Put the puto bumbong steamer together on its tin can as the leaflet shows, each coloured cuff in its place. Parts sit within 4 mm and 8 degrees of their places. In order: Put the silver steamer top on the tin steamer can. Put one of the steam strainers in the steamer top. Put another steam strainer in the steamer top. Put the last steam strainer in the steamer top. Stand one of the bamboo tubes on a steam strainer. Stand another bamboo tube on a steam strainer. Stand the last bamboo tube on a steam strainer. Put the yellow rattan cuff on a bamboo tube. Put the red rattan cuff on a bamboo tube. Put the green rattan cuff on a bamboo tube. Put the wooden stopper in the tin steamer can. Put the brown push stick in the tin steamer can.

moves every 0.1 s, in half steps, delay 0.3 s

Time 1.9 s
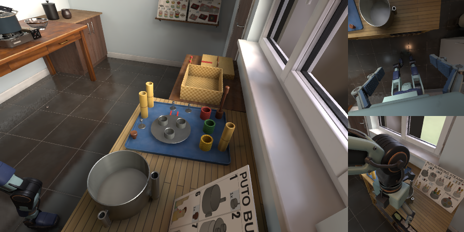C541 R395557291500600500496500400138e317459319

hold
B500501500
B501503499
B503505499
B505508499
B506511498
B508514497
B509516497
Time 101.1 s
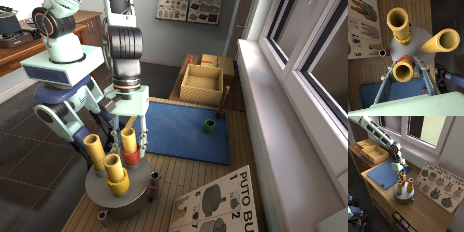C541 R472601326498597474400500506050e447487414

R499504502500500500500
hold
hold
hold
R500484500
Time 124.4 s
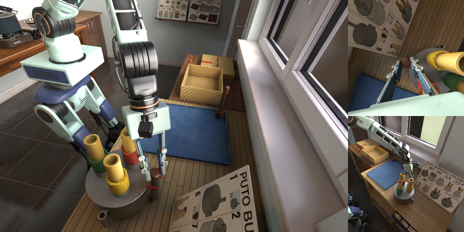C541 R490604312512595472408500460029e448496401

hold
R502486504
R506460509
R516440525500496500500
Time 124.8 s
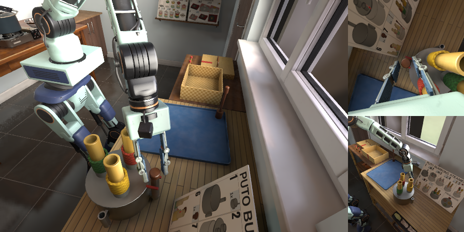C541 R490604312512595472408500460043e448496401

R532432544500492500500e496470545
R546436565502488501500
R553450578502486501500
R558462585500482503500
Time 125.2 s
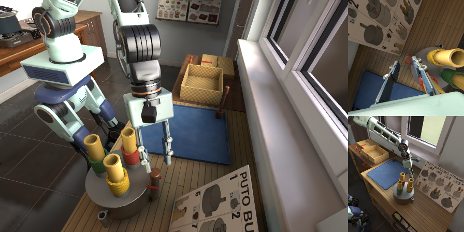C541 R493595316513595472409500458043e446492404

R560472586500480503500
R563480589502478501495
R560486589503476500500
R562488590503474500500
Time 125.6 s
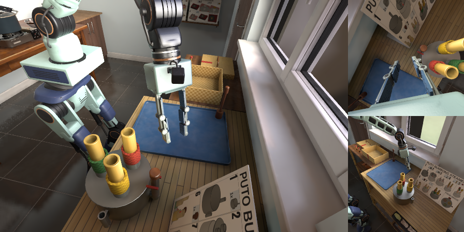C541 R505584333515595474415499447043e446486415

R560490589502472501500
R562496590502472501500
R560496589502472501500
R560498589502472501500
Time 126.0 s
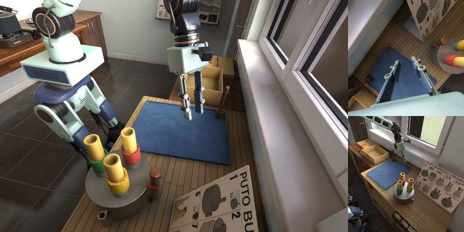C541 R518581352519596479426500433038e446484423

R562498590502472501500
R560500589502472501500e518516526
R561500592503472500500
R562502590503474500500
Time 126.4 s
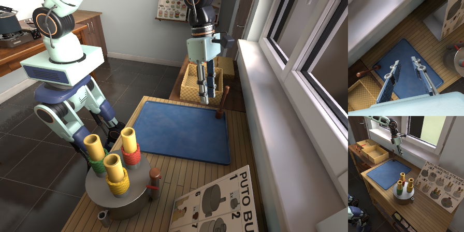C541 R532580371522596484442499418038e448484429

R562502590500476500500
R562502590500476500500
R562502593500478500500
R559506588502482501500
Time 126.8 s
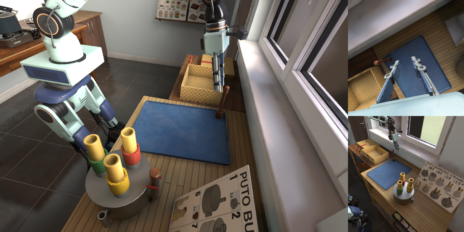C541 R546580390524597489460500408038e452488433

R557510584502484501500
R544516564501488498500
R528522539501494498500
R512528517501498498500
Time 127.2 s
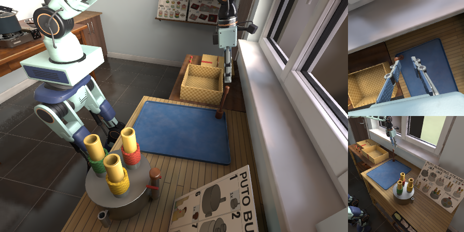C541 R559581410524597493474499403038e458497438

R505534506
R502528501
R500514500
hold
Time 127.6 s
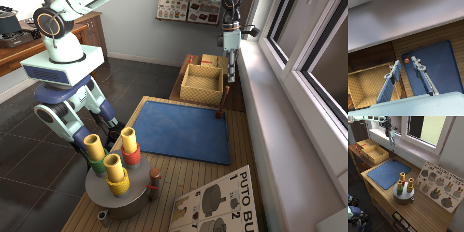C541 R565587417524597494478500402038e463504440

hold
hold
R500502500
hold
hold
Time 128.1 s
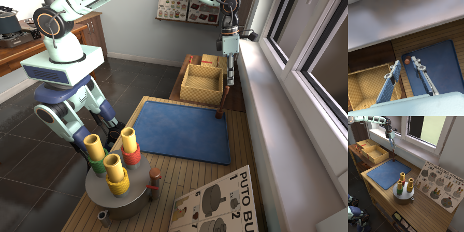C541 R565589418525597494478500402038e463505440

hold
R498516499
R500534497500498500500
R501544498
R501542498
R500536500
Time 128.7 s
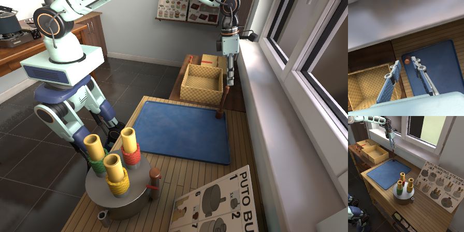C541 R564591417525597494478500402038e463505440

R498532499
R500518500
hold
hold
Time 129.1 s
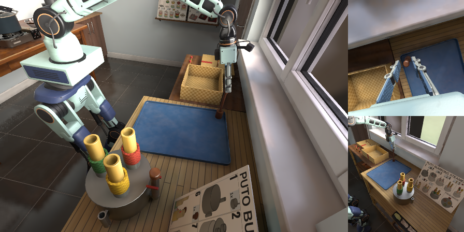C541 R564600417525597495479500402038e465508440

R500500500500500500462
hold
hold
hold
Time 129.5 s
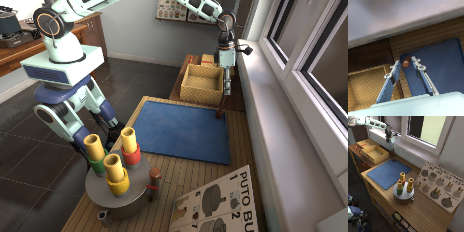C541 R564602417525597495479500402038e465509440

hold
hold
R500496500
R500476500
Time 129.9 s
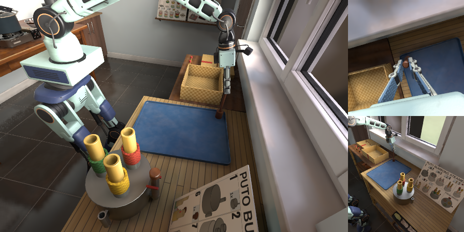C541 R564602417525597495479500402019e465509440

R500454500
R499442502
R500446500
R500466500
hold
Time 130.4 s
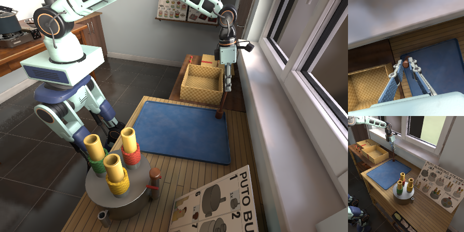C541 R564597417525597495479500402019e464507440

hold
hold
R485488481500504500500e491484506
R468472460500508500500e479464501
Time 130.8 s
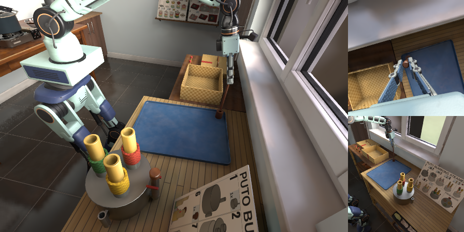C541 R564590417525597495479500402019e463504439

R452456441500512500500
R442450428500518500500
R437448424500522500500
R437446424499522502500
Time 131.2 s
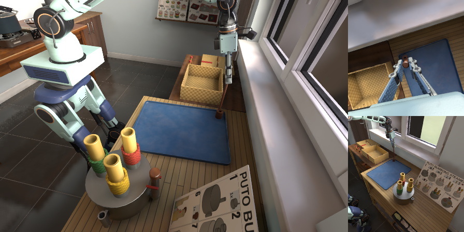C541 R560586412525597494475500403019e461501440

R438446423500524503500
R438448423500526503500
R438448423499528502500
R438448423499528502500
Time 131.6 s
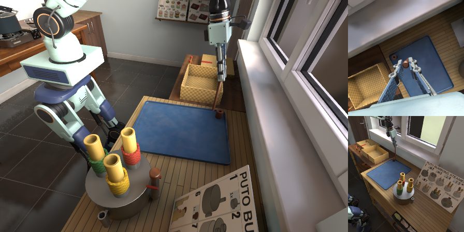C541 R546574395524597490460500408019e452488437

R438446423500530500500
R438446423500532500500
R435448423499532502500
R437448424500532503500
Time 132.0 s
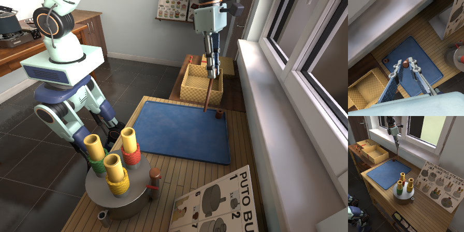C541 R532563379521597485442500418019e444481433

R438446423500534500500
R438448423499534502500
R438448423499534502500e495500484
R438448423500534500500
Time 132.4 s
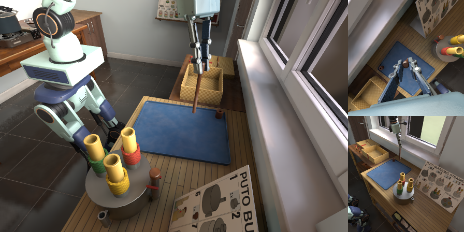C541 R519551362517597481424501435019e438476430

R439452425500532500500
R437452421499534502500
R437456421499534502500
R435458417500534500500
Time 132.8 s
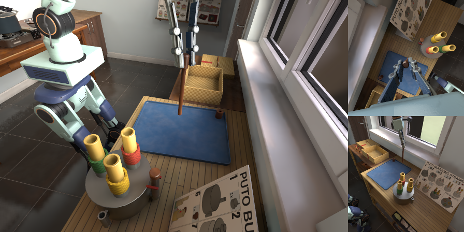C541 R505540346511597477410501457019e436475426

R434464419500532500500
R432470418499532502500
R432478415499532502500
R432488415498530499500
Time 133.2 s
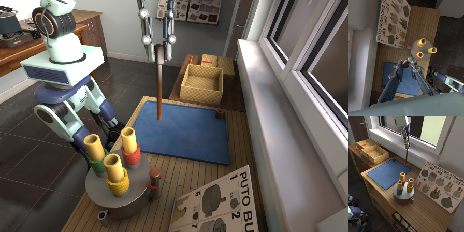C541 R490530329505597475402500480019e436477417

R430500414498526499500
R434514419500524500500
R441536425499520502500
R451556435497516500500
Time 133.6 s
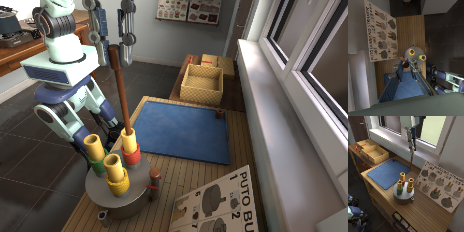C541 R475526311499597475400500504019e435481404

R459576448498512499500
R468590460498508499500e513516493
R479600474499504502500e520516503
R489600484499502502500e521512506
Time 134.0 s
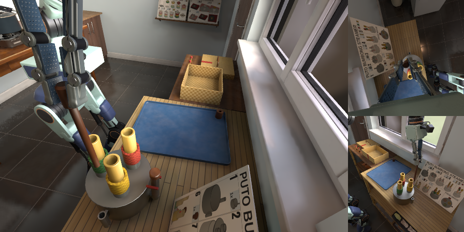C541 R463535296495597475402500518019e433487393

R495586494
R500566497
R502550501
R500538500
